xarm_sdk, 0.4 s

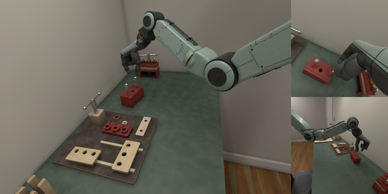R 729 -344 972, 2 0 -100, 97 -23 2, 12, tips 19 35 149, 20 79 150, 8 53 82, -13 48 74. Base. Camera 398 342 1302, 31 -78 -54, -94 -32 -9
arm.set_servo_cartesian([729.0, -343.5, 971.5, 179.1, 0.0, 76.8])
arm.set_gripper_position(91)
arm.move_thumb(19.0, 34.7, 148.9)
arm.move_index(20.5, 78.8, 150.1)
arm.move_middle(8.0, 53.5, 81.9)
arm.move_ring(-13.3, 47.8, 74.3)
base.move(0.0, 0.0, 0.0)

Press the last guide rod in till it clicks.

arm.set_servo_cartesian([738.9, -344.5, 953.8, 180.2, 0.2, 76.8])
arm.set_gripper_position(92)
arm.move_thumb(19.1, 34.1, 149.0)
arm.move_index(20.7, 77.3, 149.9)
arm.move_middle(8.0, 52.8, 87.8)
arm.move_ring(-13.3, 48.8, 79.1)
base.move(-0.1, 0.0, 0.0)
